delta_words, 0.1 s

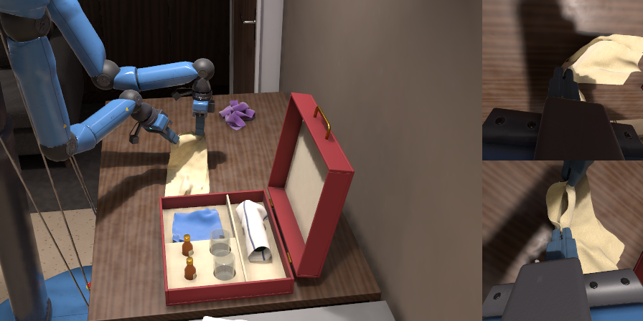R -213 1041 1794, 55 78 31, 73 -27 -63, 2. L -129 1038 1846, -7 99 -8, -3 -9 -100, 2. Base. Camera 1172, 1 53 85, 100 -1 0

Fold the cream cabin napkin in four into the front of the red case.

R right 6 up 18 near 19 ccw 3 open 3 L up 18 near 9 tipnear 2 ccw 9 close 2 B500500500
